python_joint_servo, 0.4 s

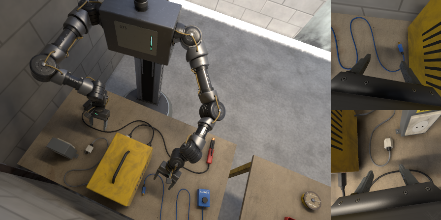R joints 90 12 -119 112 -68 -40 11, 519 -118 117, 48 -1 -88, -2 -100 0, 71. L joints 58 36 -55 66 -56 -27 -103, 714 323 107, 50 -16 -85, -30 -95 0, 82. Torso joints 838. Base. Camera 846 271 1238, -44 -4 -90, -26 96 9
right.servo_j([1.565, 0.210, -2.077, 1.957, -1.189, -0.691, 0.188])
right.gripper.move(0.071)
left.servo_j([1.007, 0.632, -0.960, 1.155, -0.976, -0.470, -1.790])
left.gripper.move(0.082)
torso.move(0.838)
base.move(0.000, 0.000, 0.000)

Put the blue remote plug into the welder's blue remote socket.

right.servo_j([1.563, 0.206, -2.075, 1.951, -1.189, -0.689, 0.186])
left.servo_j([1.003, 0.638, -0.959, 1.162, -0.976, -0.469, -1.789])
base.move(0.005, 0.000, -0.021)
